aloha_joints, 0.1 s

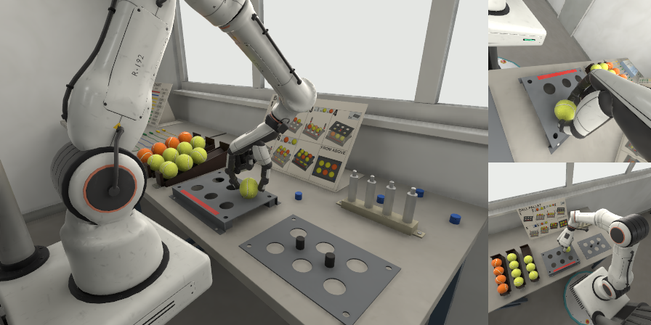R joints 7 22 111 7 86 -165, 477 53 67, 0 0 -100, -43 90 0, 34, tips 22 27 176, 21 102 178, 9 64 89, -14 61 80, -31 60 72. Torso joints 474. Base. Camera -85 -450 436, 69 63 -37, 66 -75 -4
[0.119, 0.381, 1.935, 0.129, 1.500, -2.872, 0.25, 0.022, 0.027, 0.176, 0.021, 0.102, 0.178, 0.009, 0.064, 0.089, -0.014, 0.061, 0.080, -0.031, 0.060, 0.072, 0.474, 0.000, 0.000, 0.000]

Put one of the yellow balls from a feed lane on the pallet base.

[0.119, 0.380, 1.935, 0.129, 1.499, -2.870, 0.27, 0.022, 0.026, 0.176, 0.021, 0.104, 0.178, 0.009, 0.064, 0.089, -0.015, 0.061, 0.080, -0.030, 0.060, 0.072, 0.474, 0.000, 0.000, 0.000]
